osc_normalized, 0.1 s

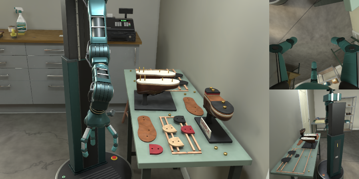R 522 -219 69, 20 -11 -97, 97 -13 22, 109, tips 0 -63 153, 54 31 152, -54 31 153. Base. Camera 1266 -563 657, -76 52 -39, 55 83 3

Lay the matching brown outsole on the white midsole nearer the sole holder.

[0.002, 0.036, -0.002, -0.011, 0.014, 0.112, -0.48, 0.000, 0.000, 0.000, 0.000, 0.000, 0.000, 0.000, 0.000, 0.000, 0.000, 0.000, 0.000]
